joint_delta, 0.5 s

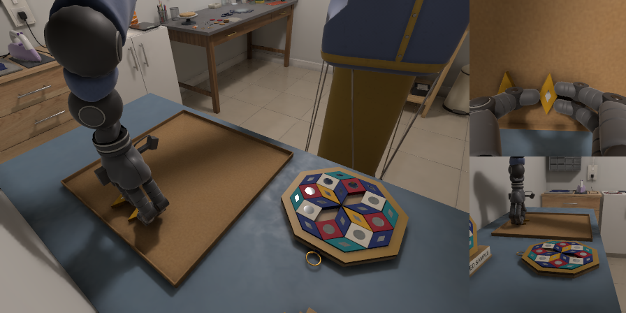R joints 102 39 -122 79 -69 13 51, 887 -397 13, -1 -1 -100, 21 98 -1, 20, tips 0 -23 158, 15 19 159, -15 20 160. Torso joints 638. Camera 1103 -26 461, -67 -38 -64, -46 89 -5

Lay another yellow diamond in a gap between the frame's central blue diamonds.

R509504511525489495525485t500506498i500496499m500494498
